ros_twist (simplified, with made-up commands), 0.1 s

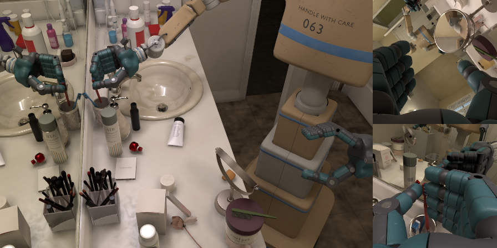R 497 -686 228, 92 -36 -16, -33 -93 18, 6, tips 0 -38 184, 43 -6 170, 14 -6 170, -14 -6 170, -43 -6 170. L 446 122 286, 44 -89 -12, 50 35 -79, 90, tips 0 60 180, 43 -56 184, 14 -56 184, -14 -56 184, -43 -56 184. Camera 1192 208 1039, -59 -41 -70, -57 82 1

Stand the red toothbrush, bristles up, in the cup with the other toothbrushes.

right_twist: {linear: {x: 0.003, y: -0.009, z: -0.120}, angular: {x: 0.00, y: 0.00, z: 0.00}}
right_gripper: {position: 0.000}
right_thumb: {thumb_x: 0.000, thumb_y: 0.000, thumb_z: 0.000}
right_index: {index_x: 0.000, index_y: 0.000, index_z: 0.000}
right_middle: {middle_x: 0.000, middle_y: 0.000, middle_z: 0.000}
right_ring: {ring_x: 0.000, ring_y: 0.000, ring_z: 0.000}
right_little: {little_x: 0.000, little_y: 0.000, little_z: 0.000}
left_twist: {linear: {x: 0.000, y: 0.000, z: 0.000}, angular: {x: 0.00, y: 0.00, z: 0.00}}
left_gripper: {position: 0.090}
left_thumb: {thumb_x: 0.000, thumb_y: 0.000, thumb_z: 0.000}
left_index: {index_x: 0.000, index_y: 0.000, index_z: 0.000}
left_middle: {middle_x: 0.000, middle_y: 0.000, middle_z: 0.000}
left_ring: {ring_x: 0.000, ring_y: 0.000, ring_z: 0.000}
left_little: {little_x: 0.000, little_y: 0.000, little_z: 0.000}
